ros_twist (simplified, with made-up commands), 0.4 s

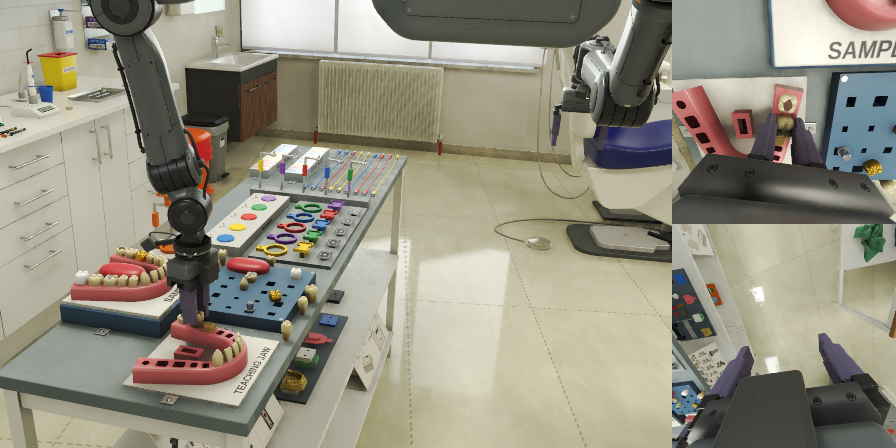R 605 -213 305, 0 0 -100, 0 -100 0, 94. L 0 487 57, 0 0 -100, 98 -22 0, 24. Base. Camera -1032 -28 690, 91 22 -37, 24 -97 3

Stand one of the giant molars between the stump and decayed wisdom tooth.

right_twist: {linear: {x: 0.000, y: 0.000, z: 0.000}, angular: {x: 0.00, y: 0.00, z: 0.00}}
right_gripper: {position: 0.094}
left_twist: {linear: {x: -0.001, y: -0.002, z: -0.026}, angular: {x: 0.01, y: 0.00, z: 0.00}}
left_gripper: {position: 0.039}
cmd_vel: {linear: {x: 0.000, y: 0.000}, angular: {z: 0.000}}
